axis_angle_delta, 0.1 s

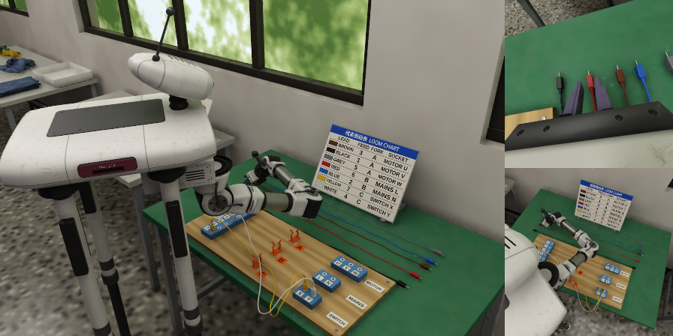R 463 557 49, -35 62 -70, 87 49 1, 21. Base. Camera 116 -1170 1080, 18 86 -48, 97 -23 -5

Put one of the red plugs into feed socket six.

position: -0.7 1.3 -2.0; rotation: 0.54 -0.42 -0.73 0.1; gripper: 2.1
base: 0.0 0.0 0.0
